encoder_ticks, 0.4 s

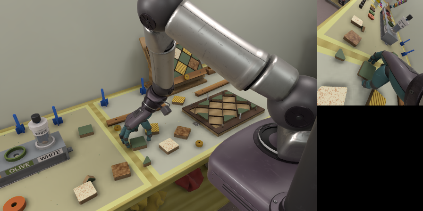R joints -33 60 -32 103 -83 -57 40, 495 168 20, 0 0 -100, 25 97 0, 66, tips 15 6 124, 24 87 125, 7 87 126, -10 40 66, -22 39 60. Torso joints 724. Base. Camera -134 464 610, 72 -45 -53, -55 -83 -4
1675,2726,1681,3218,1106,1401,2499,66,15,6,124,24,87,125,7,87,126,-10,40,66,-22,39,60,724,0,0,2048

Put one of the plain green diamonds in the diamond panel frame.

1675,2728,1682,3215,1106,1402,2500,53,15,13,124,24,81,125,7,81,126,-10,40,66,-22,39,60,724,0,0,2048
